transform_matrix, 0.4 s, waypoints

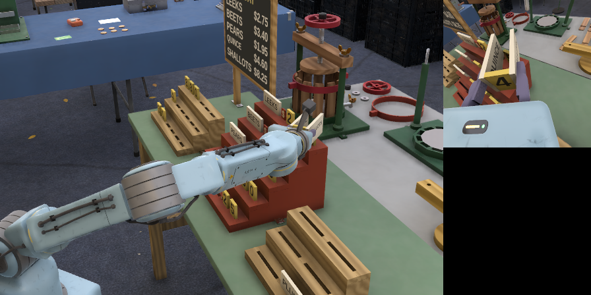R 604 -474 267, 98 -4 -19, -4 -100 0, 48. Base. Camera -555 -861 893, 77 42 -48, 47 -88 -3
matrix: 0.186 -0.040 0.982 0.604 -0.003 -0.999 -0.040 -0.474 0.983 0.004 -0.186 0.267; gripper: 0.048
base: 0.000 0.000 0.000

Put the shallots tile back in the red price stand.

matrix: 0.186 -0.040 0.982 0.604 -0.004 -0.999 -0.040 -0.473 0.983 0.004 -0.186 0.305; gripper: 0.008
